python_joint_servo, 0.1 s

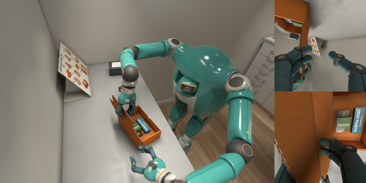R joints 107 33 -63 74 84 -93 -115, 572 6 209, 21 8 -97, -98 4 -21, 0, tips 0 -9 144, 12 6 144, -12 6 144. L joints 72 54 -39 55 133 -79 -160, 615 188 164, 7 -91 -40, 98 14 -15, 36, tips 0 27 146, 12 -26 147, -12 -26 147. Torso joints 456. Base. Camera 803 448 831, -42 -61 -68, -83 56 2
right.servo_j([1.872, 0.575, -1.098, 1.286, 1.462, -1.623, -2.011])
right.gripper.move(0.000)
right.move_thumb(0.000, -0.009, 0.144)
right.move_index(0.012, 0.006, 0.144)
right.move_middle(-0.012, 0.006, 0.144)
left.servo_j([1.256, 0.941, -0.683, 0.962, 2.323, -1.370, -2.799])
left.gripper.move(0.036)
left.move_thumb(0.000, 0.027, 0.146)
left.move_index(0.012, -0.026, 0.147)
left.move_middle(-0.012, -0.026, 0.147)
torso.move(0.456)
base.move(0.000, 0.000, 0.000)

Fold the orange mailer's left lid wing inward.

right.servo_j([1.862, 0.570, -1.108, 1.296, 1.453, -1.614, -2.003])
right.move_thumb(0.000, 0.009, 0.135)
right.move_index(0.012, -0.006, 0.139)
right.move_middle(-0.012, -0.005, 0.139)
left.servo_j([1.244, 0.932, -0.677, 1.052, 2.306, -1.313, -2.722])
torso.move(0.455)
